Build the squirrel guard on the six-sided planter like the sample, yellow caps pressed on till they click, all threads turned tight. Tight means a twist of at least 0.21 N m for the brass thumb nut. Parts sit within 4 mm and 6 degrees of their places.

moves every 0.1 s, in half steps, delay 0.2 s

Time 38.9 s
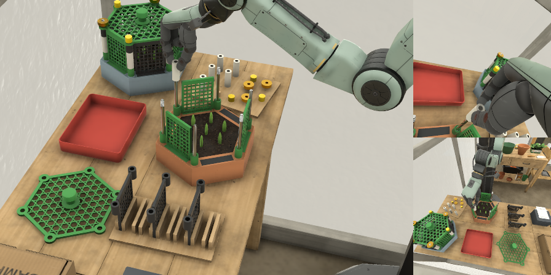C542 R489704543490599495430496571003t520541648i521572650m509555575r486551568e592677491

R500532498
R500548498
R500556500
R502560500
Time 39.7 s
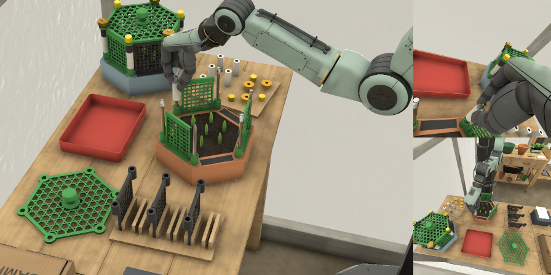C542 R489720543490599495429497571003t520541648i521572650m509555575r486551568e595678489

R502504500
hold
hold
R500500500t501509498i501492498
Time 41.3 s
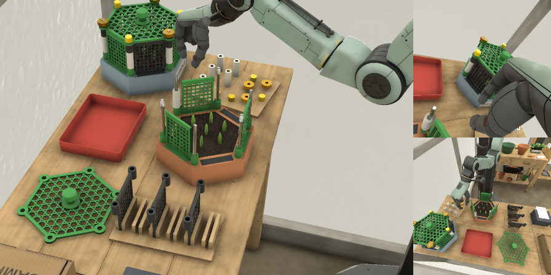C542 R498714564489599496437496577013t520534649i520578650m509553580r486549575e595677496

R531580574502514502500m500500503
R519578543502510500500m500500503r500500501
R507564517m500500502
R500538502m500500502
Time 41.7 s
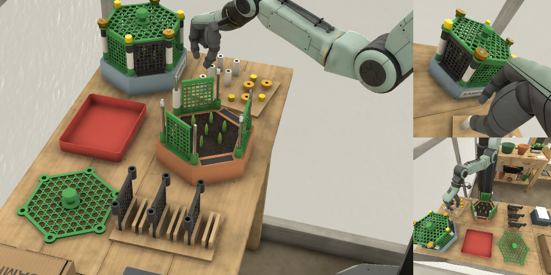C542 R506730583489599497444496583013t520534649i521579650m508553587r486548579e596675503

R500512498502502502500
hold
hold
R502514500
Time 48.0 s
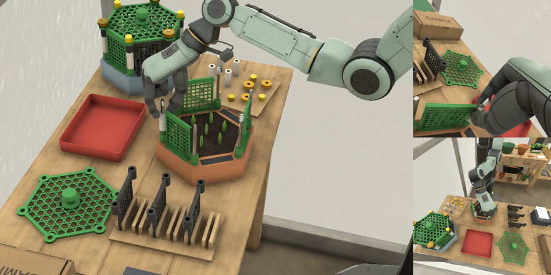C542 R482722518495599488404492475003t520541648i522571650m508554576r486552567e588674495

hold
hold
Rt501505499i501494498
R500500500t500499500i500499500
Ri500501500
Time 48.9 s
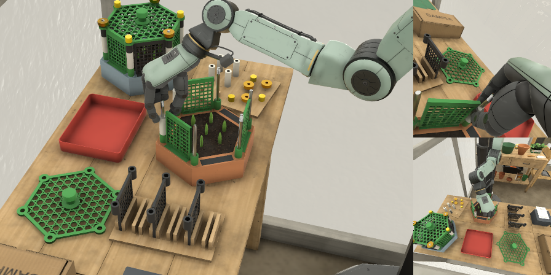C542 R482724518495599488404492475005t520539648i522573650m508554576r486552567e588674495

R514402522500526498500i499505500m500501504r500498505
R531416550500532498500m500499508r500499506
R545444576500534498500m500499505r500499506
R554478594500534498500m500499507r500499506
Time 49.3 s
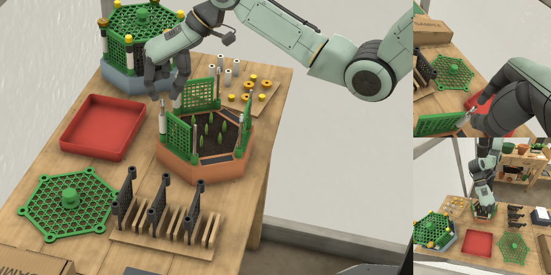C542 R484707521494599489401492485011t520535648i521577650m508554577r486552569e589674495

R558504602500534498500m500499506r500498505
R558522602500534498500m500499505r500498504
R557530598500534498500m500500503r500499503
R557534598500534498500
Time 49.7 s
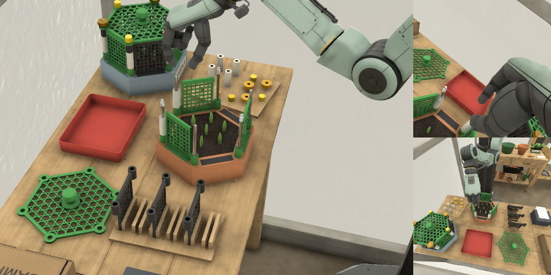C542 R495700540491599491401492511012t520534648i521579650m508553586r487549577e595676498

R557534598502534498500
R557534598502534498500
R557538598502536500500
R554548592502536500500
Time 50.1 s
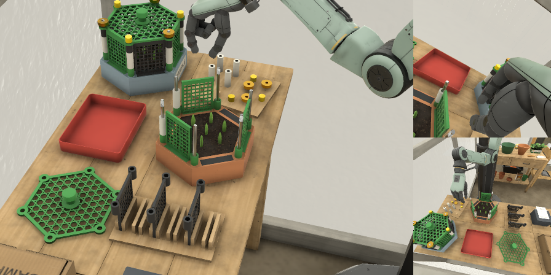C542 R507707562490599492407494537012t520534648i521579650m508552589r487548580e601677501

R551562585500534498500
R540580570500534498500
R529592552502532500500
R517584528504524499500
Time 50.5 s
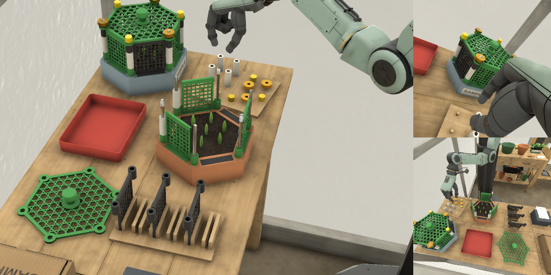C542 R519718583489599494420495560012t520534648i521579650m508552589r487548580e604677505

R506564509504516499500
R500536500
R499512496
R500500498500500500500
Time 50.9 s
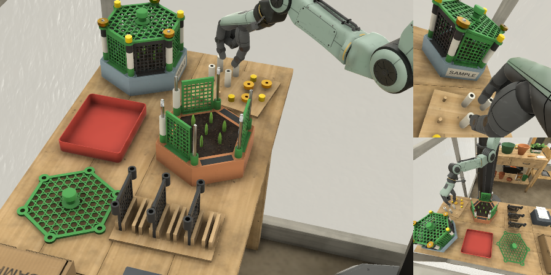C542 R523735591488599496433495574012t520534648i521579650m508552589r487548580e605677505

hold
R500502500
R500514500
R502526500
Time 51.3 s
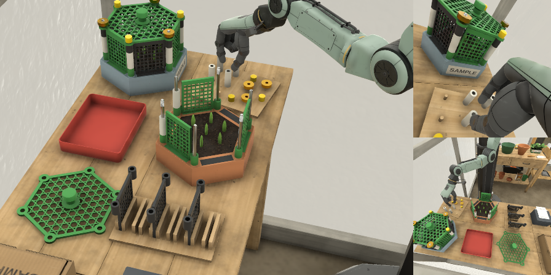C542 R523736591488599497433495574012t520534648i521579650m508552589r487548580e605677504

R502532498500500498500
R502530498
R500518500
hold
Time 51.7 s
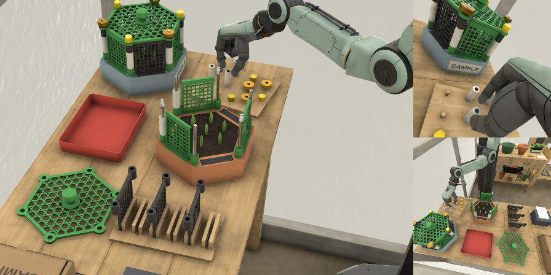C542 R524741590489599497433495574012t520534648i521579650m508552589r487548580e605677505

hold
hold
Rt499502501i500495500
Rt499503501i500494500
Rt500504500i501494500
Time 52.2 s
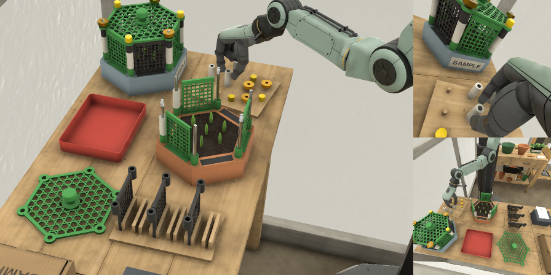C542 R524744591489599497433495574012t520534648i521579650m508552589r487548580e605677505

Rt500506500i501494500
Rt500505500i501494500
Rt500501500i500498500
Rt501504498i501494498m500500499r500500499
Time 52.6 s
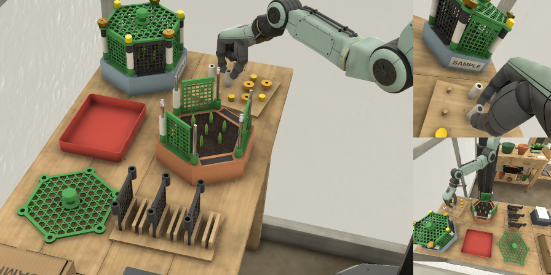C542 R524744591489599497433495574005t519538649i521572651m508552589r487548580e605677505

Rt501509497i501490496m500500496r500500496
Rt501513496i502487495
Rm500500496r500500496
R500486498t502514496m500500496r500500497
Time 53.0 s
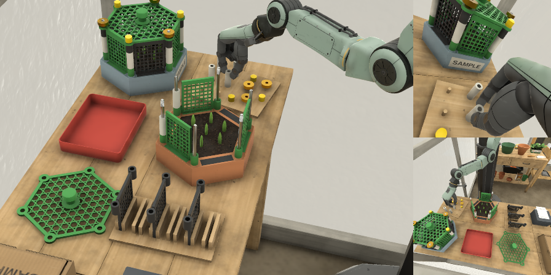C542 R524744591489599497433495574004t519539649i522570650m508553588r487549578e605677505

R500460498m500500496r500500497
R497432484m500500496r500500497
R491412457500498500500m500500496r500501497
R485408434500496500500
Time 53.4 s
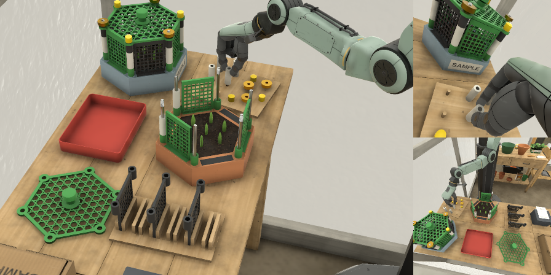C542 R523739590489599497433495574003t519539648i522569650m508553583r487549574e605677504

R483412420m500500497r500501497
R480414414498496500500
R479418412m500501497r500501497
R479418412498496498500
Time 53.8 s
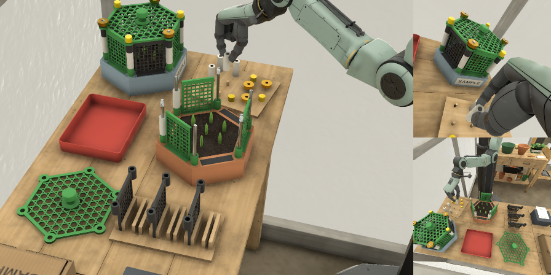C542 R521720577489599497432494573003t519539648i522569650m508553578r487550570e608680497

R479416412
R483434424498496500500
R487466443
R492490467
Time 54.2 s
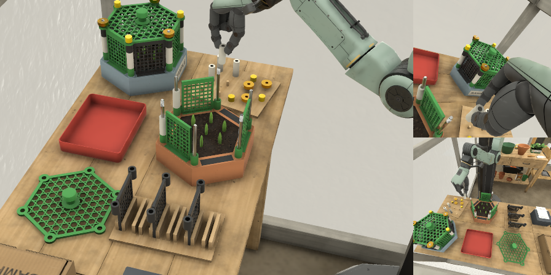C542 R517701558489599497431494572003t519539648i522569650m508554576r486551568e607682491

R496498487
hold
hold
hold
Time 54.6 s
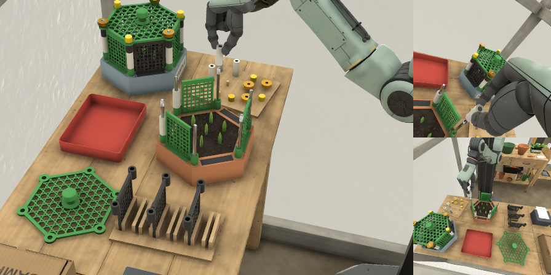C542 R515697550489599497430494571003t519539648i522569650m508554576r486551568e607682488

R500506502497500496500
R500514502495500493500
R500520502
R500520502
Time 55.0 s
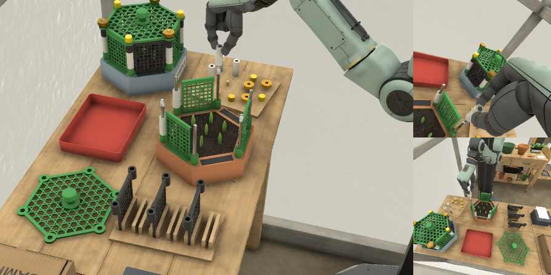C542 R515697550490599495430496571003t519539648i522569650m508554576r486551568e607682489

R500512500
hold
hold
hold
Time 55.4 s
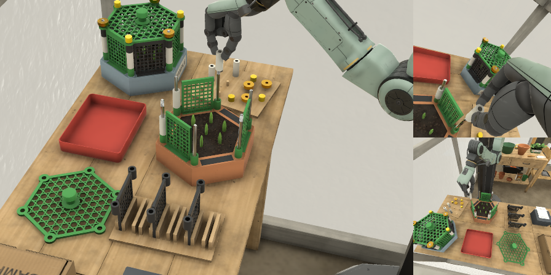C542 R515701550492599494430499571003t519539648i522569650m508554576r486551568e606682489

R500518500
R500538500
R500552500
R500562500
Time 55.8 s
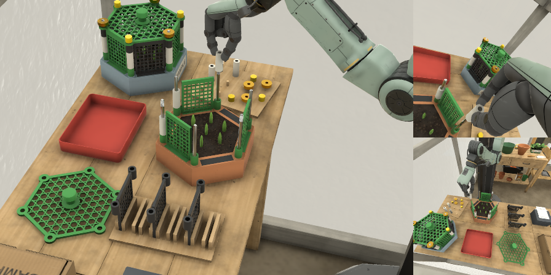C542 R515703550492599494430499571003t519539648i522569650m508554576r486551568e607682489

R500566500
R500564500
R500550500
R500534498
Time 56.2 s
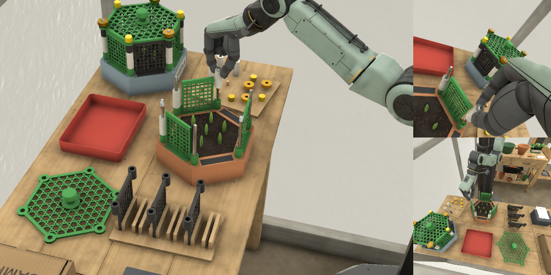C542 R515716550492599494429499571003t519539648i522569650m508554576r486551568e610683486

R502518498
hold
hold
hold
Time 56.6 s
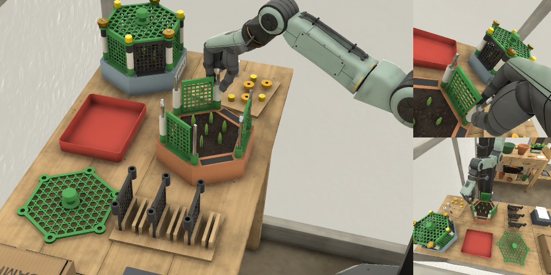C542 R515724550492599494430499571003t519539648i522569650m508554576r486551568e612683485

R500500500t502507498i501494498r500501500
Rt499500500i500499500r500500499
Rt500499500i500501500r500499500
R500494500r500499500
R500472500t500499500i500501500
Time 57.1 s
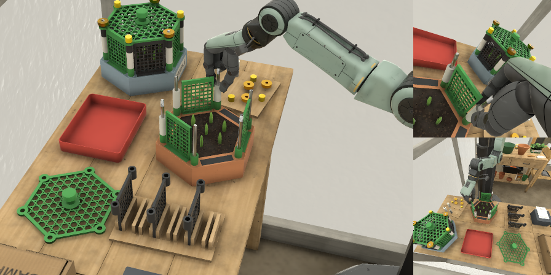C542 R515724550492599494430499571004t519539649i522570650m508554576r486551567e612683485

R500446502
R500420512t500495500i499505500m500500501r500500501
R498408527500500500500i499507500m500500502r500499506
R496440561502502502500m500499508r500498509
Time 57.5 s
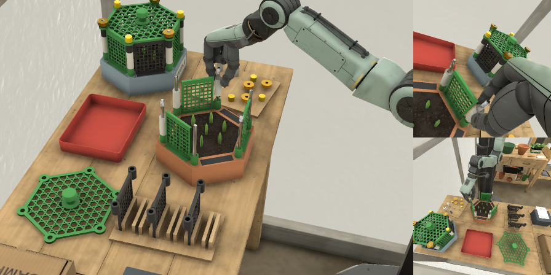C542 R515718550492599494430498571007t519537649i522572650m508554576r487550567e611683486

R493488594t501500500m500499506r500499509
R495528606m499499509r500500506
R495552602500500502500m499500506
R496566596502502502500m500500506r500500502
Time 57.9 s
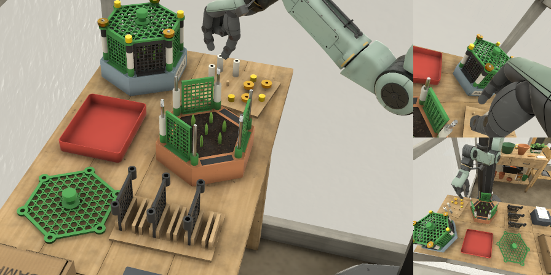C542 R514706563491599495430497572014t519533649i521579650m508553582r487548576e604680494

R497570592
R497572582503502504500m500500502
R498572571
R500570549504502501500
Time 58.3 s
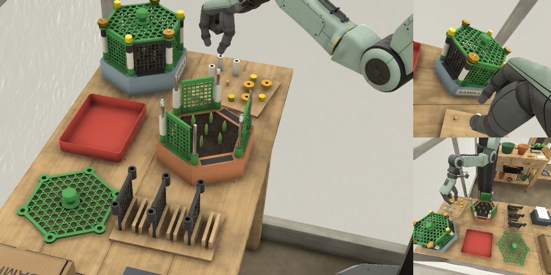C542 R513719585491599495430497572013t520534649i521579650m508552589r487549579e599675506

R500562522504502501500
R501542504
R500516498
hold
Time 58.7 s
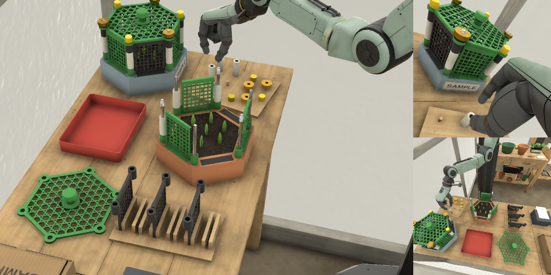C542 R512734596490599496431496572013t520534649i521579650m508552590r487549580e596671513

hold
R502516500
R502530500
R502532500500500502500
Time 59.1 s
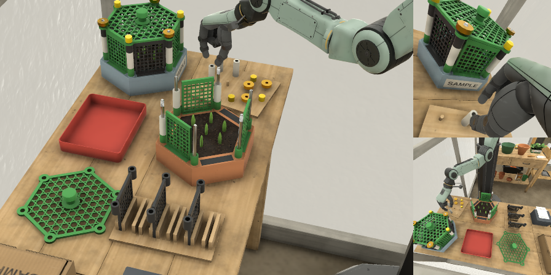C542 R512736596489599497431495573013t520534649i521579650m508552590r487549580e596671513

R500528500
R500518500
hold
hold
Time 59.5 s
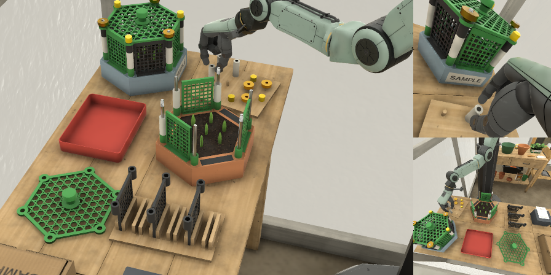C542 R513743596488599497431495573013t520534649i521579650m508552590r487549580e596671514

Rt500502500i500497500
Rt500505500i500494500
hold
Rt500504500i501494500
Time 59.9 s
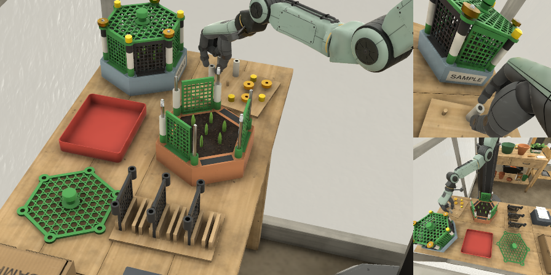C542 R512744596488599497431494573011t520535649i521578650m508552590r487549580e596670514

Rt500504500i501494500
Rt500504500i501494500
Rt500503499i500496499
Rt501508498i501492497m500500497r500500497
